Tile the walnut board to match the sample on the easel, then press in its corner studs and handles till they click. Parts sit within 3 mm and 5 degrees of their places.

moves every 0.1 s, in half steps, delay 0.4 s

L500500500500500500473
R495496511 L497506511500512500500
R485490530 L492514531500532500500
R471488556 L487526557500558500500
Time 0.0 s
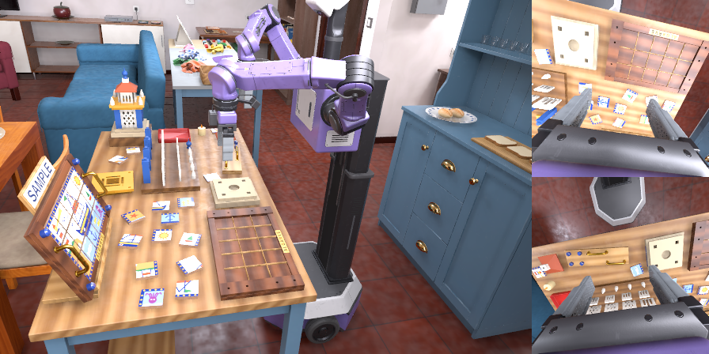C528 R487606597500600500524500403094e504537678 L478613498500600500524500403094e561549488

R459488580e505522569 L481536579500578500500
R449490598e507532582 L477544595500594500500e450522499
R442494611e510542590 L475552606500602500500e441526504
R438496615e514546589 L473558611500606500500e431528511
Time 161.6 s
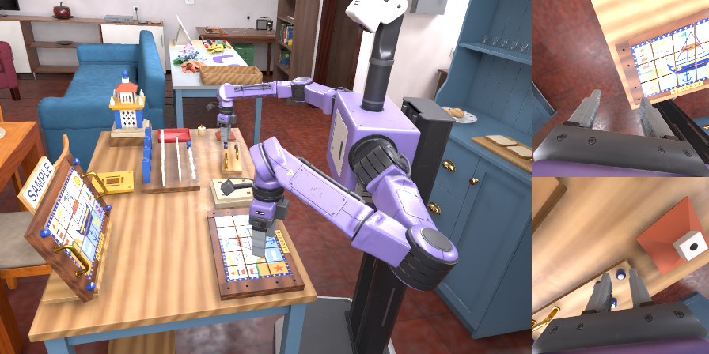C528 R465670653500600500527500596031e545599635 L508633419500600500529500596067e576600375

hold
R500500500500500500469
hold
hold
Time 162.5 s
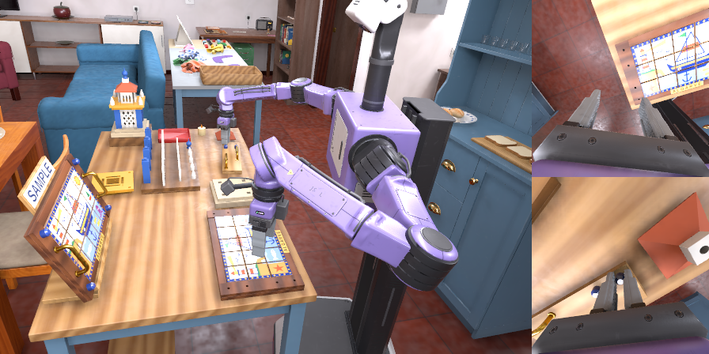C528 R465673653500600500527500596016e545600635 L508633419500600500529500596067e576600375

R503450411
R502458374e516490507
R503470350e506496503
R503478339
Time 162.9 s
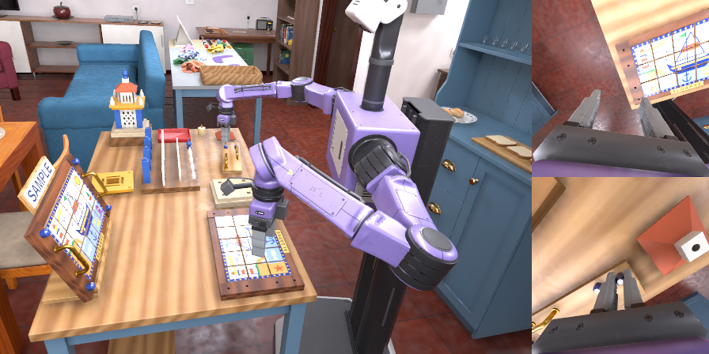C528 R465669653500600500527500596016e545599636 L508633419500600500529500596067e576600375

R505484334
R505486334
R506490333
R505492334e449494472
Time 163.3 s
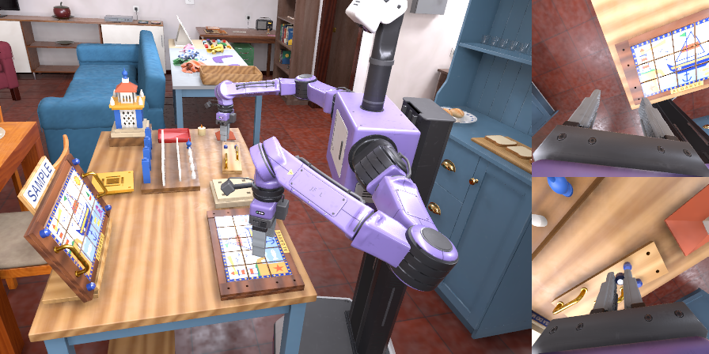C528 R465661634500600501527499596016e548597637 L508633419500600500529500596067e576600375

R505494334e440498464
R503494333e434496456
R505496334e427496446
R505498334e423496436
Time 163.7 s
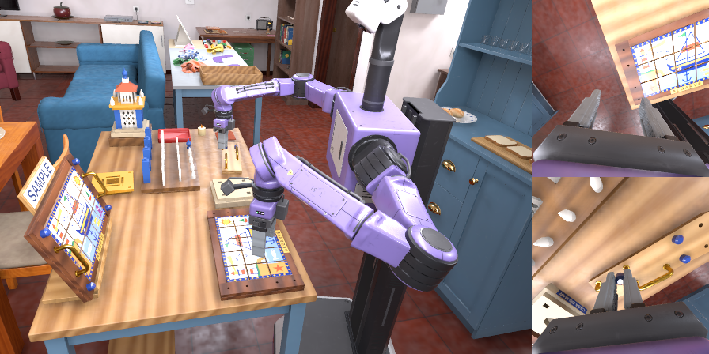C528 R466658605500600501527499596016e544595635 L508633419500600500529500596067e576600375

R503500336
R503502336
R505504337e428494408
R505504337e432498398
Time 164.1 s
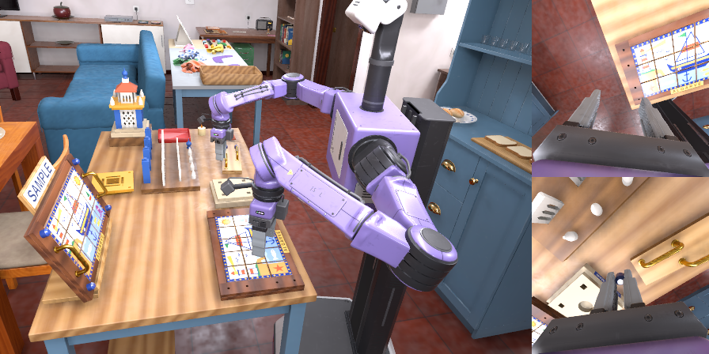C528 R467658580500600501527499596016e532594627 L508633419500600500529500596067e576600375

R505506337e436502385
R503508336e443504375
R503514347e456508379
R502522368e469512392
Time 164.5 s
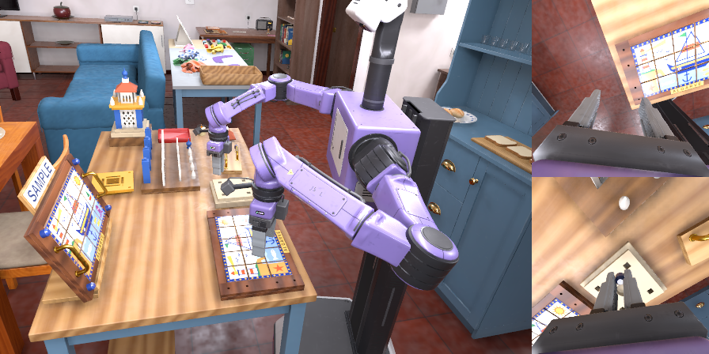C528 R468658547500600501527499596016e519592612 L508633419500600500529500596067e576599375

R501528407e482516421
R501532450
R500528486
hold
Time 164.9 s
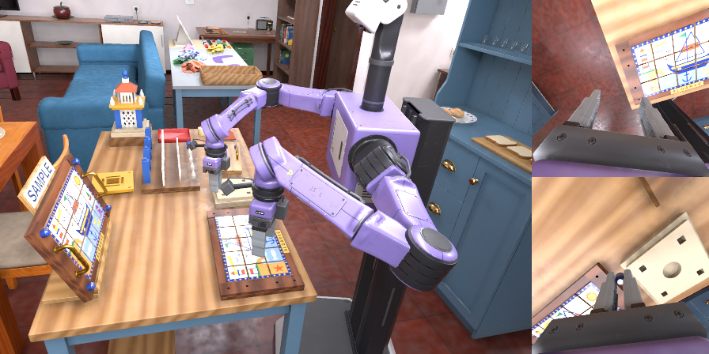C528 R469659519501600501527499596016e508593591 L508633419500600500529500596067e576600375

hold
R500500500
hold
hold
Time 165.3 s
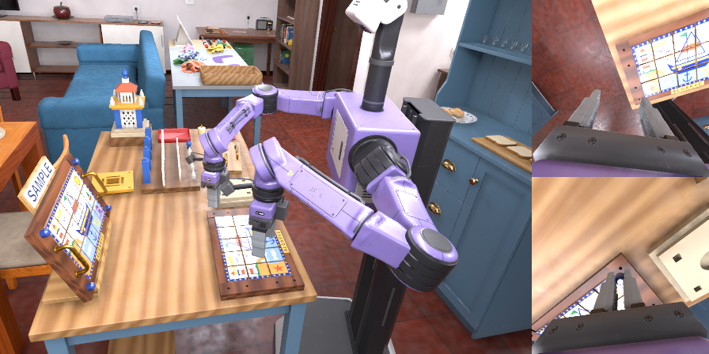C528 R469665506500600500527500596016e506596580 L508633419500600500529500596067e576600375

R500514500
R500526500
R500532500
R500528500
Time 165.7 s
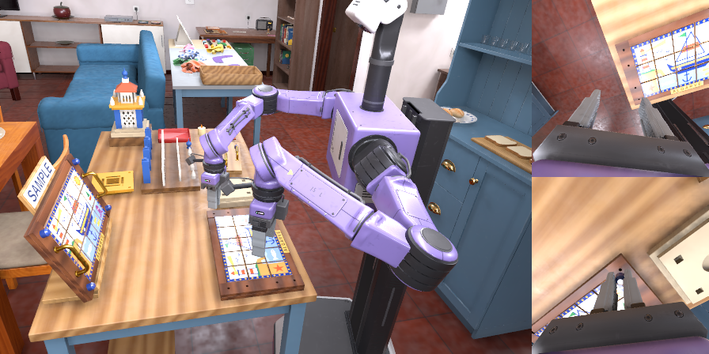C528 R469665506500600500527500596016e506596580 L508633419500600500529500596067e576600375

R500524500
R501522501
hold
hold
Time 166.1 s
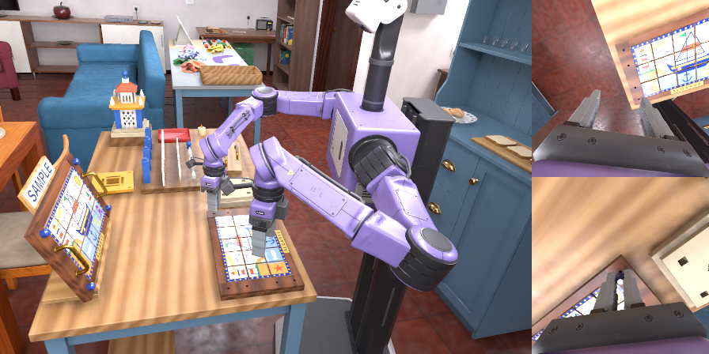C528 R469669506500600500527500596016e506598580 L508633419500600500529500596067e576600375

R500506500
hold
hold
R500512500
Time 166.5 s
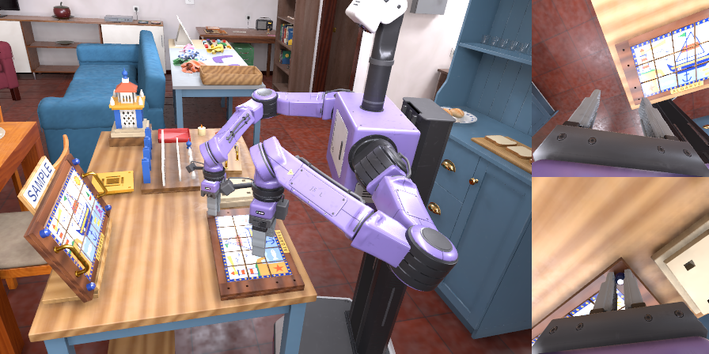C528 R469672506500600500527500596016e506599580 L508633419500600500529500596067e576600375

R500518500e503520503
R500524500e501522499
R500528500e501520499
R501528499
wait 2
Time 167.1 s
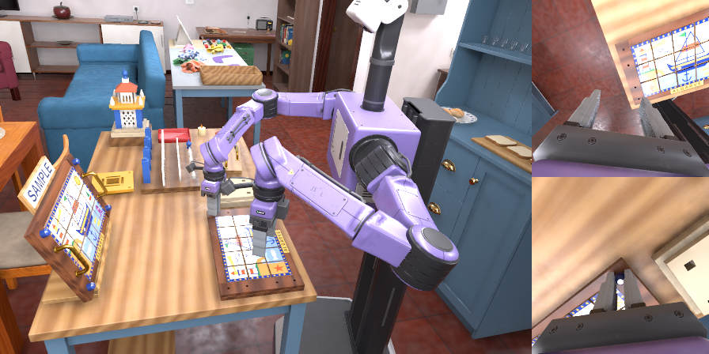C528 R469672507499600500527500596016e506600579 L509633419500600500529500596067e576600375

hold
hold
R501510499
R501498499
R501494499
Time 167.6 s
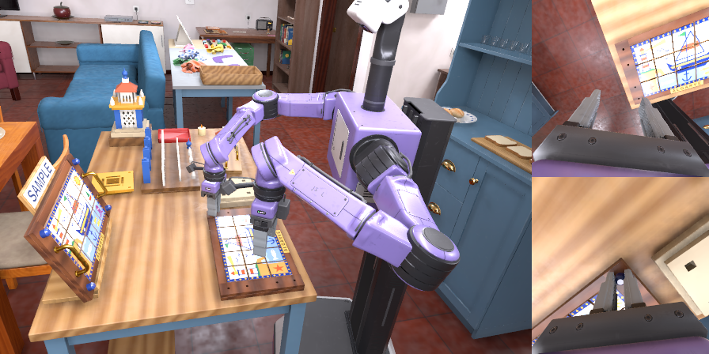C528 R469672507499600500527500596016e506601579 L509633419499600500529500596067e576600375

hold
hold
hold
hold
R501494499499500499515
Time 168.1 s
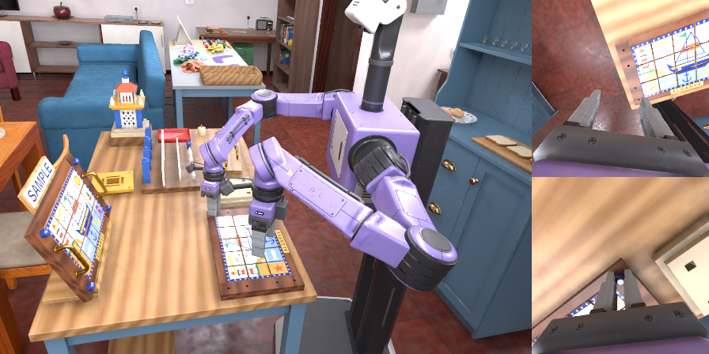C528 R469672507500600500527500596016e506600580 L508633419500600500529500596067e576600375

hold
hold
hold
hold
hold
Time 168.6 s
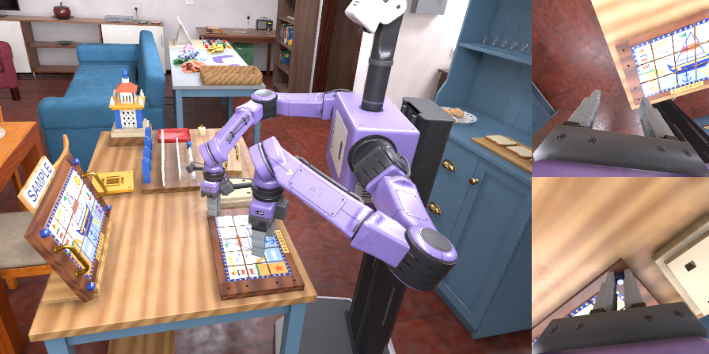C528 R469672506500600500527500596025e506600580 L508633419500600500529500596067e576600375

hold
hold
hold
R500482500
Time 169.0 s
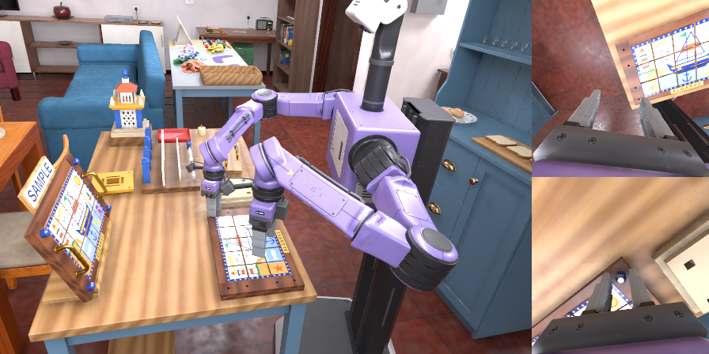C528 R469672506500600500527500596031e506600580 L508633419500600500529500596067e576600375

R500466506
R499458533
R500464566e511482561
R497472606e523488594
R498480632500500500500e534494611
R498486646e546494617
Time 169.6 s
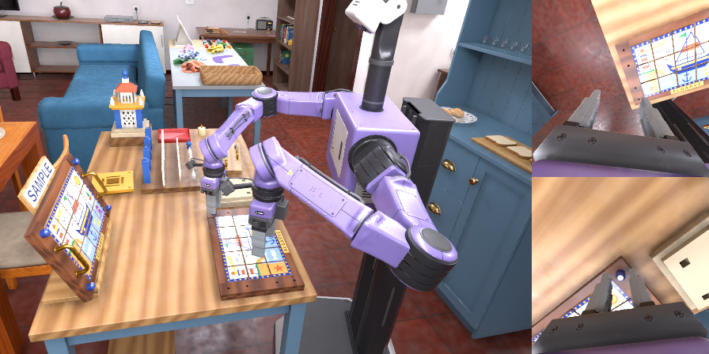C528 R469668507500600500527500596031e506598580 L508633419500600500529500596067e576600375

R498490649e554498614
R498494649e561500604
R497494650e565500597
R498496651e569500589
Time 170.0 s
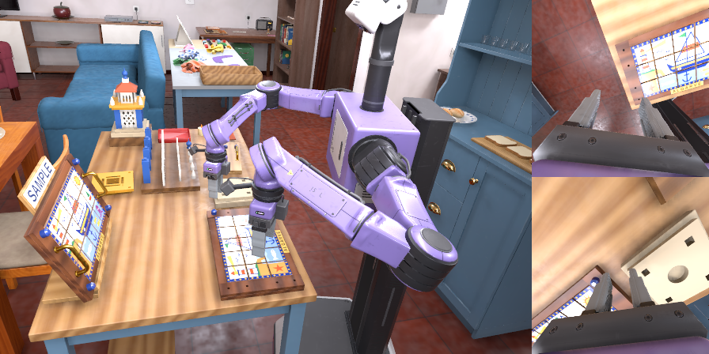C528 R468663525500600499527501596031e509595594 L508633419500600500529500596067e576600375

R498496651e570500580
R499498650e572502570
R498498649e570504563
R498498649e569504553
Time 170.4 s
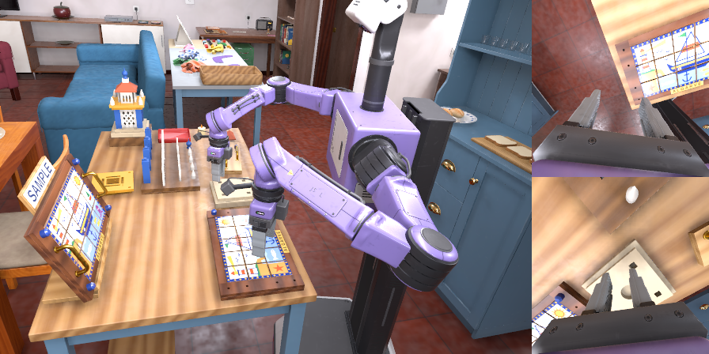C528 R468662548500600499527501596031e519595613 L508633419500600500529500596067e576600375

R498500649e563502544
R497500650e557502536
R498502649e554504530
R498502649e546506525
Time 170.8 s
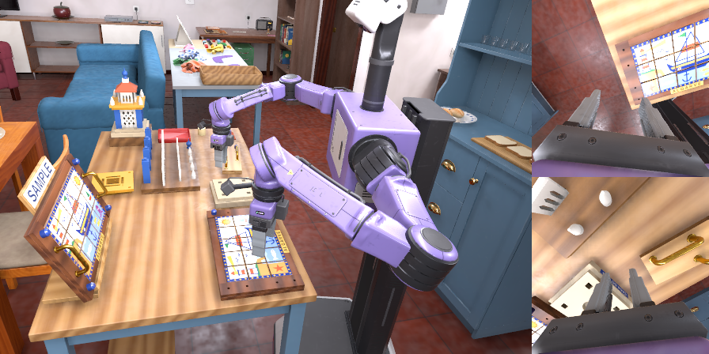C528 R467661577500600499527501596031e532595627 L508633419500600500529500596067e576600375

R498504649
R498504649
R498506646
R498508629
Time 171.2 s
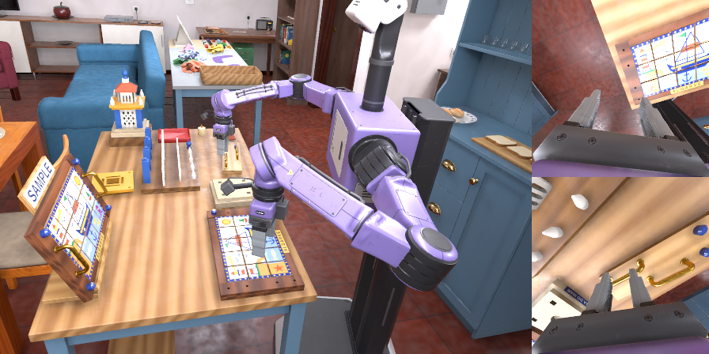C528 R467661604500600499527501596031e543596634 L508633419500600500529500596067e576600375

R499514608
R498522565
R499526530
R500520506
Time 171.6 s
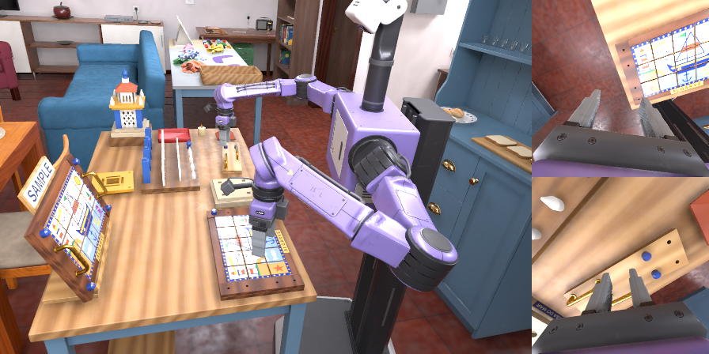C528 R466662630500600499527501596031e549596637 L508633419500600500529500596067e576600375

R500510500
hold
hold
R500512500
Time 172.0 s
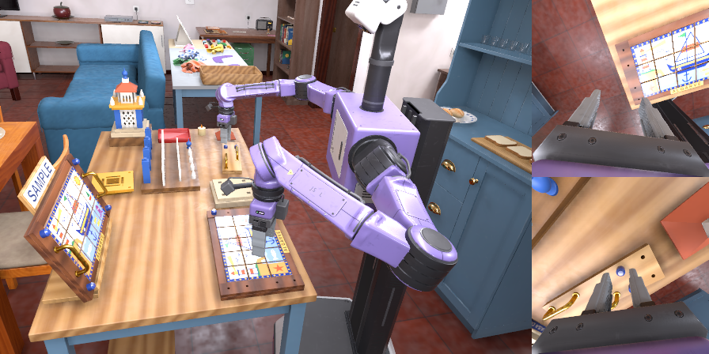C528 R466666641500600499527500596031e548597637 L508633419500600500529500596067e576600375

R501524499
R501534499
R501532499
R500522500
hold
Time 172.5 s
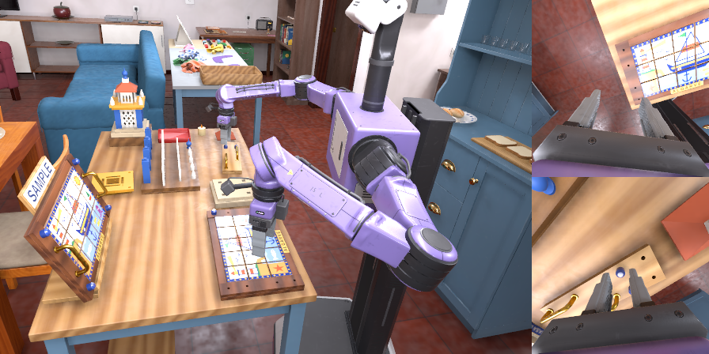C528 R466667641500600500527500596031e548598637 L508633419500600500529500596067e576600375

hold
hold
R500500500500500500469
hold
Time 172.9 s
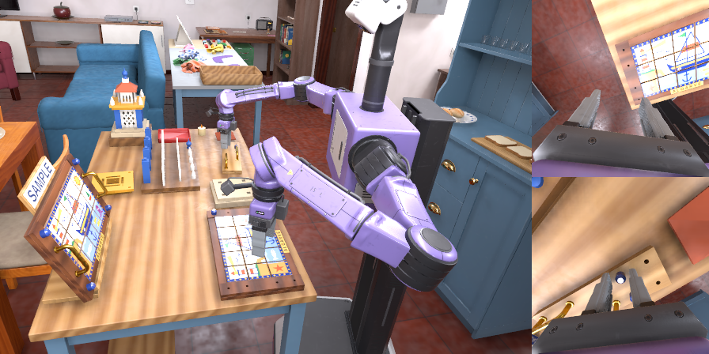C528 R466673641500600500527500596031e548599637 L508633419500600500529500596067e576600375

hold
hold
R500496500
R500480500
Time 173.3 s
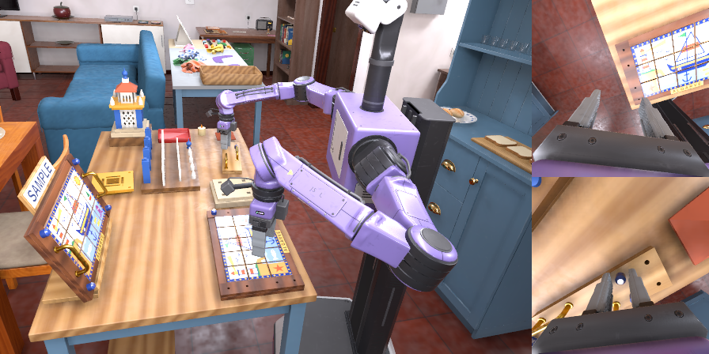C528 R466673641500600500527500596017e547599637 L508633419500600500529500596067e576600375

R500462494e509496503
R495454468e506492503
R493456435e499494499
R486466397
R483474372
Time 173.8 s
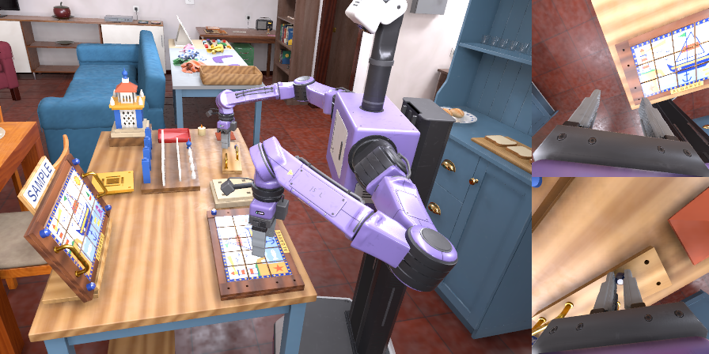C528 R466672641500600500527500596016e548599637 L508633419500600500529500596067e576600375

R481484356
R481486353
R481490350e449498470
R481492350e443500464
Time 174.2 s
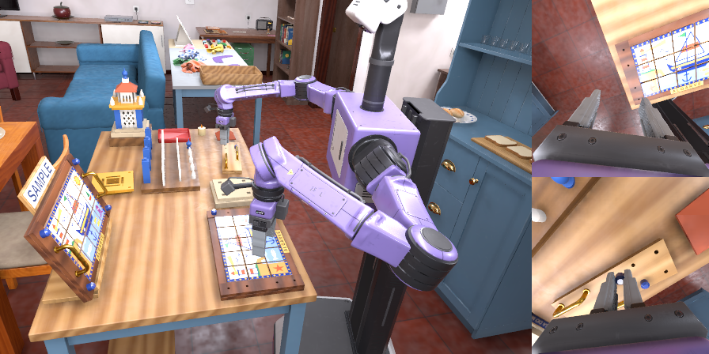C528 R465664632500600500527500596016e548597637 L508633419500600500529500596067e576600375

R481494350e439502457
R479496352
R479496352
R481498350
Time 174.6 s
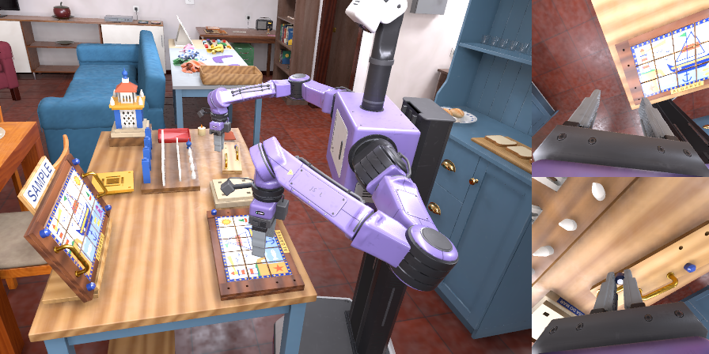C528 R461662606500600500527500596016e540596633 L508633419500600500529500596067e576600375

R481498350e430498426
R481498350e434502416
R481500353e436504408
R479500352e441500400
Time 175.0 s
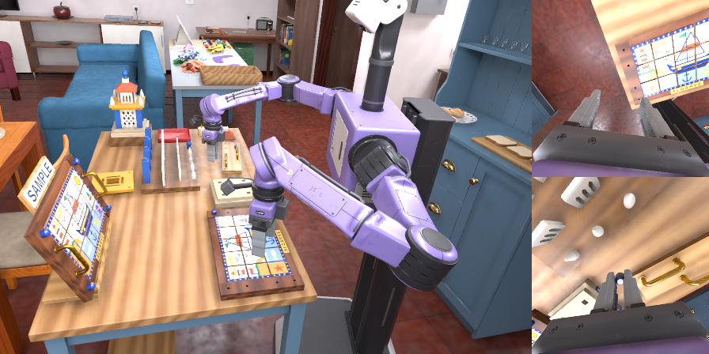C528 R458661580500600500527500596016e528595624 L508633419500600500529500596067e576600375

R479502352e446502392
R481504350e453504382
R479506352e460508372
R481508353e471510369
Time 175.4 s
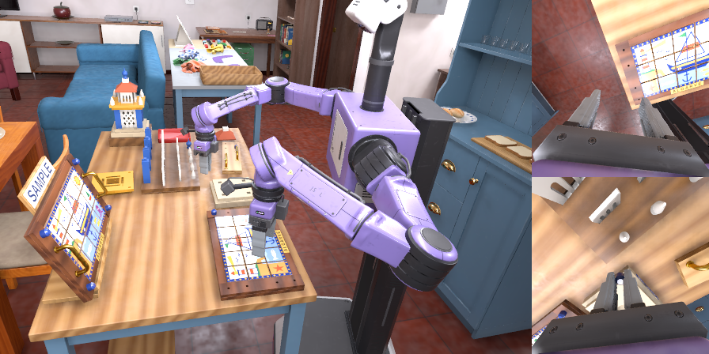C528 R455661553501600500527500596016e516595609 L508633419500600500529500596067e576600375

R482510363e482516369
R484514376
R487516401
R490520427
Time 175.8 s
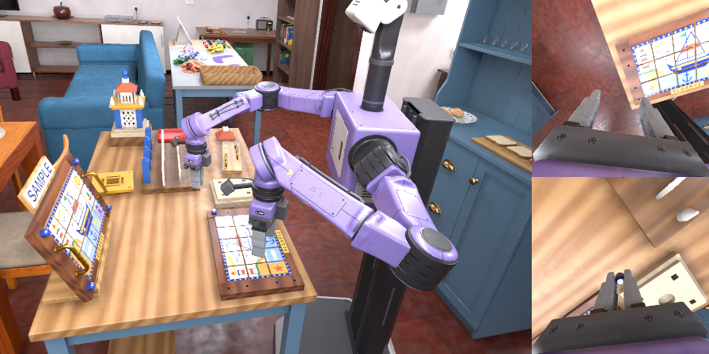C528 R452662527501600500527499596016e507596588 L508633419500600500529500596067e576600375

R492516459
hold
hold
hold
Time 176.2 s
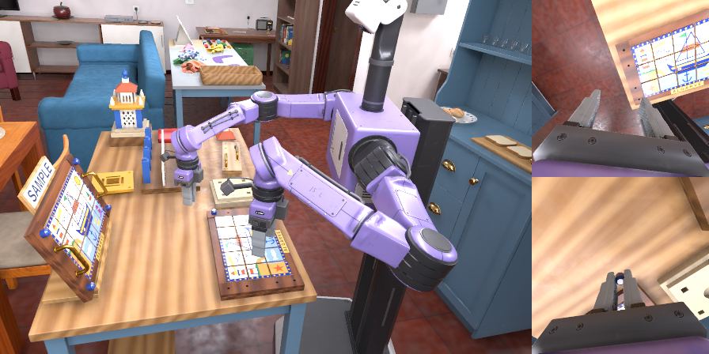C528 R449664504501600500527499596016e506598565 L508633419500600500529500596067e576600375

hold
B499500501
B491500509
B477500523
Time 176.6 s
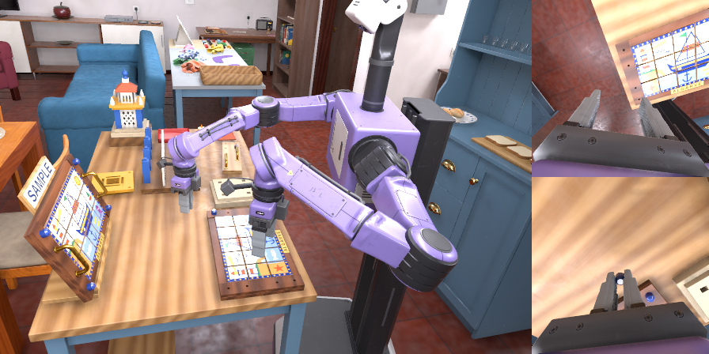C528 R448666499500600500527500596016e507600558 L508633419500600500529500596067e576600375

R506496497 L507498498 B462499540
B450497554
R511492494 L514496497 B444497560
L507498498 B444497557
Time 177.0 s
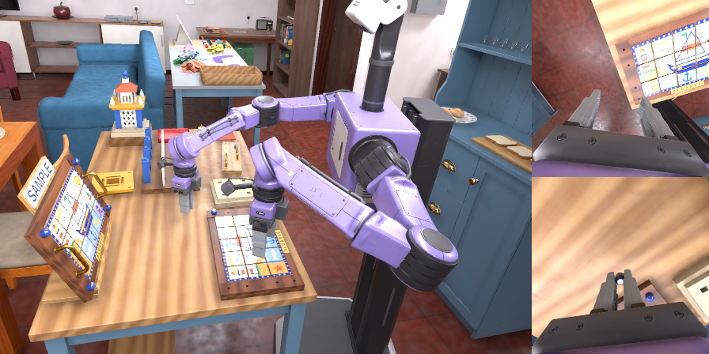C528 R449666499500600500527500596016e507600558 L509633419500600500528500596067e578600375

R497500503 B450497550
B460498540
B475499523
R494504503 B493499511
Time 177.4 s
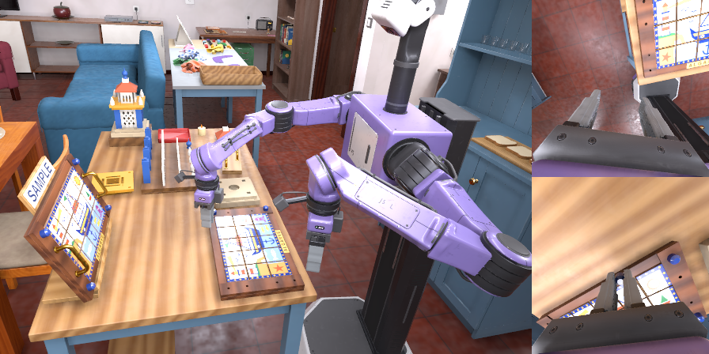C528 R471666479500600500513500599016e520600546 L542633408500600500515500599067e615600375

L487502502 B508500515
L487502502 B520500531
R496504496 L493502499 B529501550
L503502494 B534501561
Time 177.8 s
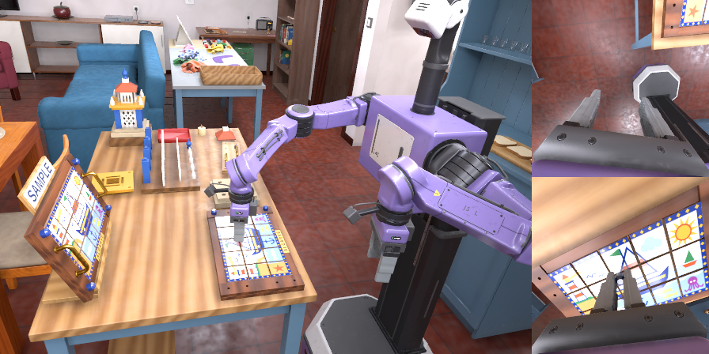C528 R493665466499600500501500600016e534600538 L572633404499600500503500600067e648600379

L506502494 B535501564
R501500499 B532501558
B526501547
L499498504 B515500529
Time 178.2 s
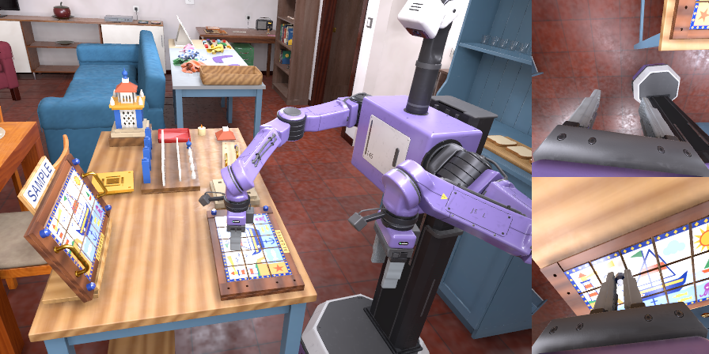C528 R490666453500600500493501600016e525600528 L573633398500600499495501600067e652600379

R501496504
R502496507 L501498504
hold
hold
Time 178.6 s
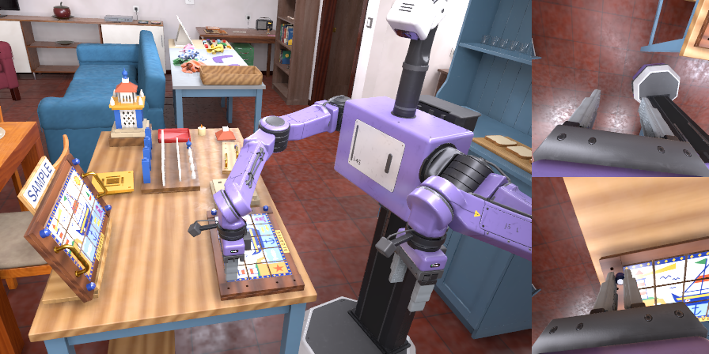C528 R489666426500600500477500597016e512600506 L581633385500600500479500598067e662600380

hold
hold
hold
hold
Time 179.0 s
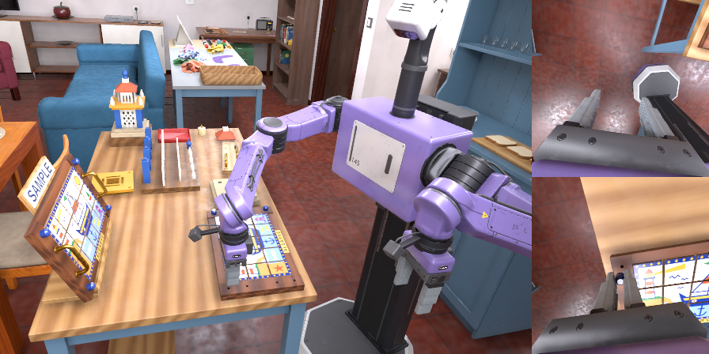C528 R490666423500600500475500597016e511599504 L583633384500600500477500597067e663600380

hold
hold
hold
hold
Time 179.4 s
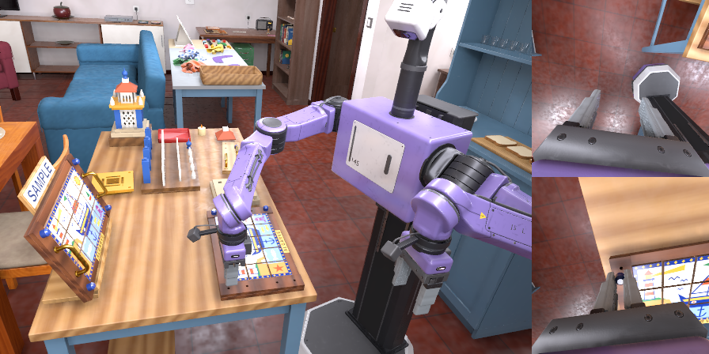C528 R490666424500600500475500597016e511600504 L582633384500600500477500597067e663600380

R496504501
R490508502500502500500
R490514502
R493516502
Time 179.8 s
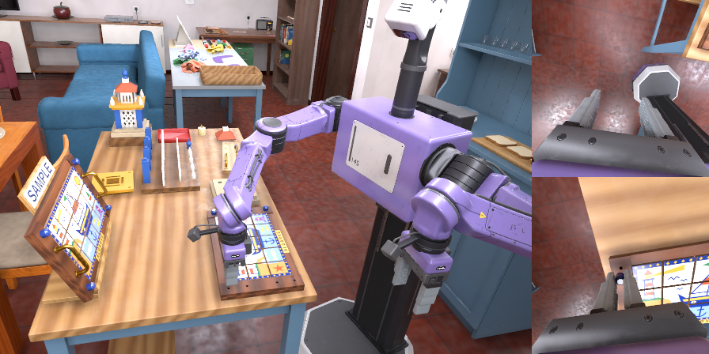C528 R490666424500600500475500597016e511600504 L582633384500600500477500597067e663600380

R499520501
R500522500
R500522500
R500520500
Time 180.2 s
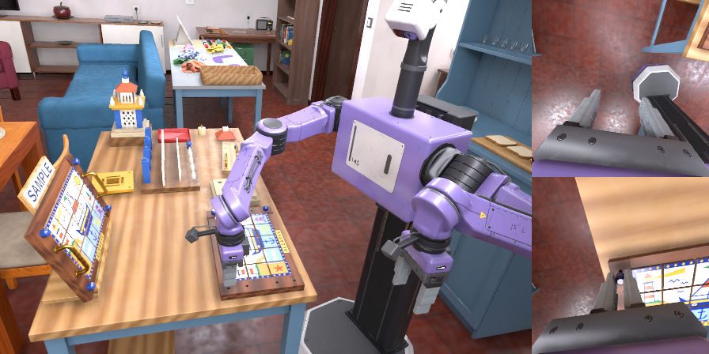C528 R488668424500600500476500597016e511600504 L582633384500600500477500597067e663600380

R500514500
hold
hold
hold
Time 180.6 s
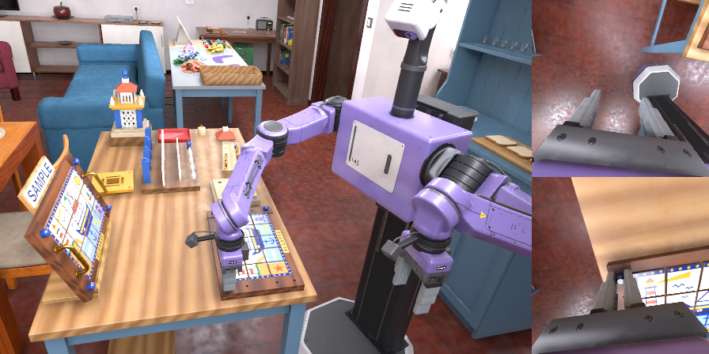C528 R488671424500600500476500597016e512602503 L582633384500600500477500597067e663600380

R500512500
R501518501
R501524501
R501528501
R500528500
hold
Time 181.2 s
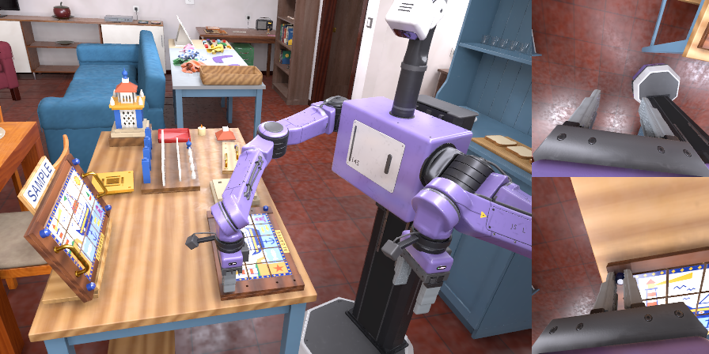C528 R488672424500600500476500597016e512603503 L582633384500600500477500597067e663600380

hold
hold
R500512500
R500498500
